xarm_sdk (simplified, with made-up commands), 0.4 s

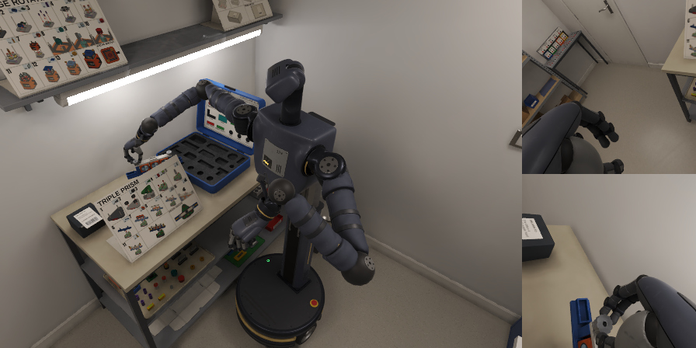R 421 -639 210, 0 1 -100, 66 -75 -1, 17, tips 14 31 124, 24 64 125, 6 61 124, -10 42 56, -22 42 51. L 437 202 389, 0 0 -100, -94 34 0, 21, tips 15 -29 125, 24 -65 125, 7 -65 125, -10 -41 66, -21 -39 60. Base. Camera 838 694 1192, -53 -56 -64, -74 67 2
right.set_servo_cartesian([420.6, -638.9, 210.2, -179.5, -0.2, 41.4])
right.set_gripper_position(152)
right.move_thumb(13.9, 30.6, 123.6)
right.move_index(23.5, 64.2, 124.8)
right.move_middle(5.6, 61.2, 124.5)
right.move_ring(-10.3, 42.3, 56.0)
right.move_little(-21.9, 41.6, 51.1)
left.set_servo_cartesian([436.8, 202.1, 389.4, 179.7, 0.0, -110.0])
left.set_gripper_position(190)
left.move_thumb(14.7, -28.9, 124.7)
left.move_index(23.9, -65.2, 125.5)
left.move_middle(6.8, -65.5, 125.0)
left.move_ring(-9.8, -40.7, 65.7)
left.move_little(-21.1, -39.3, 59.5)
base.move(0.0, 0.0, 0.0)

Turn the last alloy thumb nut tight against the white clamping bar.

right.set_servo_cartesian([424.3, -639.2, 210.7, -179.9, 0.1, -8.1])
right.set_gripper_position(16)
right.move_thumb(17.0, 47.6, 118.6)
right.move_index(22.4, 56.9, 122.9)
right.move_middle(5.6, 53.2, 121.5)
right.move_ring(-10.7, 42.6, 55.6)
right.move_little(-21.4, 41.1, 51.7)
left.set_servo_cartesian([437.4, 202.2, 389.1, 179.7, 0.0, -110.0])
left.set_gripper_position(191)
left.move_thumb(14.6, -28.4, 124.9)
left.move_index(24.1, -65.6, 125.8)
left.move_middle(6.8, -65.3, 124.9)
left.move_little(-21.7, -39.4, 59.0)
